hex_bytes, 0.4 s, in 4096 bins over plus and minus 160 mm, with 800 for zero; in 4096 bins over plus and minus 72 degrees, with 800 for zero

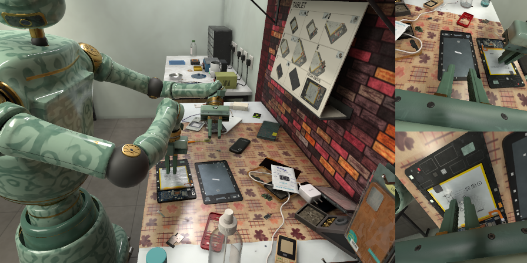R -84 527 677, 0 99 -13, 100 0 -5, 12. L 69 451 794, -4 52 -85, -100 1 5, 24. Base. Camera 553, 1 48 88, 100 -1 0

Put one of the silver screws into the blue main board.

81B80D86C800800800E4D800800800800800800C82800800800
